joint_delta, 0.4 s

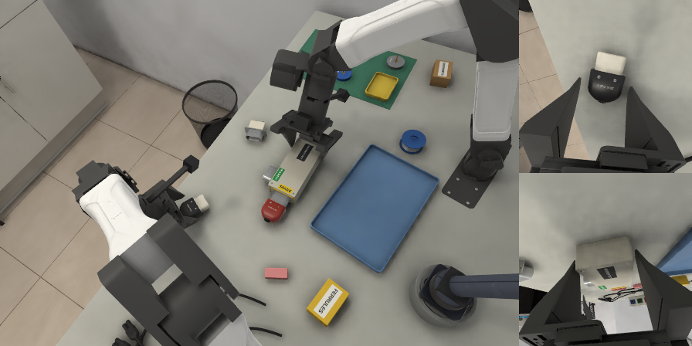R joints 24 18 105 48 62 -72, 373 -111 827, -8 49 -87, -99 -15 0, 75. L joints 6 40 77 59 73 78, 490 165 829, 4 -30 -95, -95 30 -13, 63. Camera 108 261 1512, 39 -32 -86, -76 -64 -11

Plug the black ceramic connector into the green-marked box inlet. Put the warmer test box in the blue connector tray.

R505509517470500505500 L501505518473500502501
